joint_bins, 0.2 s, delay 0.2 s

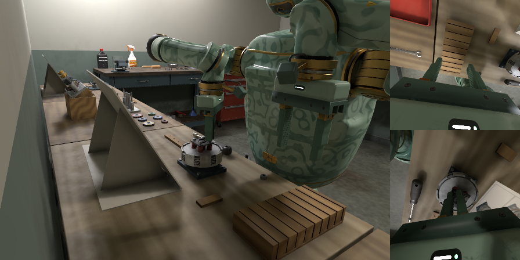R joints 111 22 -95 123 -115 100 -60, 372 -41 104, 0 2 -100, 77 64 1, 9. L joints 120 64 -89 132 147 -120 -71, 384 255 178, 1 0 -100, 0 -100 0, 60. Torso joints 237. Base. Camera 764 516 342, -50 -81 -31, -86 52 2

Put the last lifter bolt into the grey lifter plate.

118 128 137 128 117 141 209 0 128 128 128 128 127 128 128 139 128 128 128 128
